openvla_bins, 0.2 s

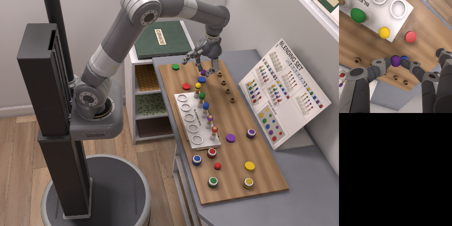R 158 -195 1504, -9 65 75, -68 -60 44, 20, tips 0 -22 176, 30 97 175, 0 21 178, -30 105 172. Base. Camera 1098, 7 -68 -73

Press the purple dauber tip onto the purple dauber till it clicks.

131 150 99 128 128 128 8 128 128 128 128 126 129 128 128 128 128 128 128 128 128 128
